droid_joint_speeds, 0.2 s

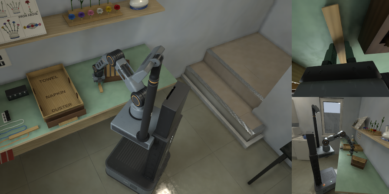R joints 19 58 88 0 34 22, 540 -161 21, 1 0 -100, -65 -76 0, 26. Torso joints 566. Base. Camera -334 920 1534, 24 -59 -77, -87 -48 11

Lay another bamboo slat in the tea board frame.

[0.00, 0.00, 0.00, 0.00, 0.00, 0.00, 0.86, 0.000, 0.000, 0.000, 0.00]
